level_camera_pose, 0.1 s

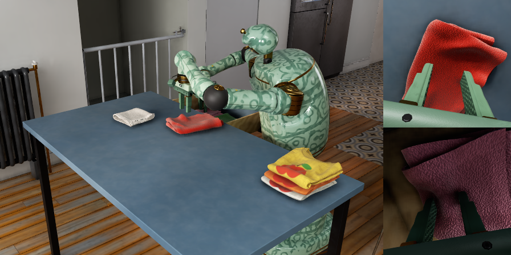R 69 864 2258, 1 100 0, 64 0 -76, 32. L -25 649 1716, -1 100 1, -57 -1 82, 40. Base. Camera 1553, 0 40 92, 100 0 0
R517716815501600500564500424032 L494662679499600501443499582040 B500500500

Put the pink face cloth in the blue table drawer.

R516716815501600500564500424052
